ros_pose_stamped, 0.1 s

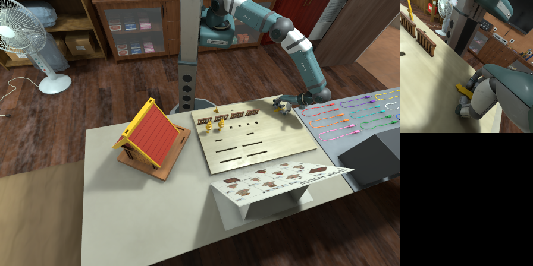R 443 -363 816, -17 -12 -98, -55 83 0, 15, tips 17 26 106, 17 68 108, 6 43 74. Base. Camera -46 -1061 1588, 5 55 -84, 100 4 8
pose: {position: {x: 0.4434, y: -0.3625, z: 0.8158}, orientation: {x: 0.287, y: -0.952, z: 0.033, w: 0.102}}
gripper: {position: 0.0148}
thumb: {thumb_x: 0.0169, thumb_y: 0.0258, thumb_z: 0.1061}
index: {index_x: 0.0172, index_y: 0.0681, index_z: 0.1077}
middle: {middle_x: 0.0062, middle_y: 0.0432, middle_z: 0.0743}
base: {forward: 0.0000, left: 0.0000, turn_left: 0.000}

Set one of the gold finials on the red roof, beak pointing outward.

pose: {position: {x: 0.4435, y: -0.3626, z: 0.8157}, orientation: {x: 0.287, y: -0.952, z: 0.033, w: 0.102}}
gripper: {position: 0.0075}
thumb: {thumb_x: 0.0179, thumb_y: 0.0308, thumb_z: 0.1061}
index: {index_x: 0.0182, index_y: 0.0631, index_z: 0.1077}
middle: {middle_x: 0.0067, middle_y: 0.0433, middle_z: 0.0741}
